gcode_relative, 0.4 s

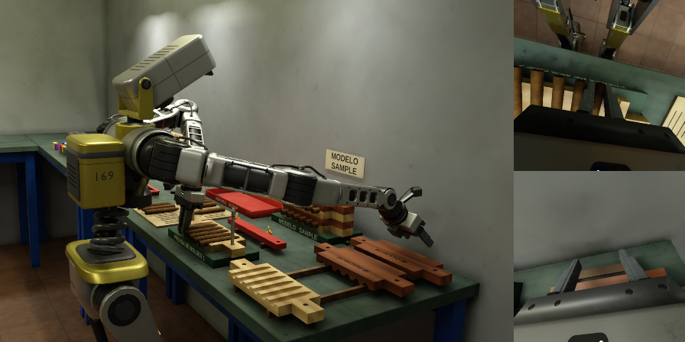R 744 -369 938, 76 0 -65, 0 -100 0, 70. L 210 73 917, -19 0 -98, 0 100 0, 17. Base. Camera -403 -1316 1400, 52 83 -19, 85 -53 3

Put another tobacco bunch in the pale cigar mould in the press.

T2 G91 G1 X0.0 Y0.0 Z0.0 A0.0 B0.0 C0.0 S32.3
